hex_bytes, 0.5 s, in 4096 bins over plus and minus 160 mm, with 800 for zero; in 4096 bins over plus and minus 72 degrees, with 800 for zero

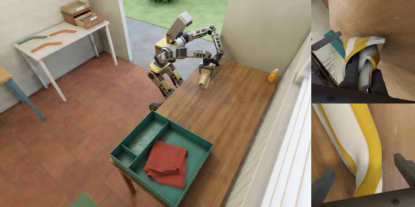R 431 1124 1378, 8 99 -6, -84 10 53, 103. L 496 1123 1458, -55 41 -73, 76 61 -23, 15. Base. Camera 1180, -4 74 67, 100 5 0

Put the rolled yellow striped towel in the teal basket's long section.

7FB8169698087FF800456800800800800800800E3E800800800
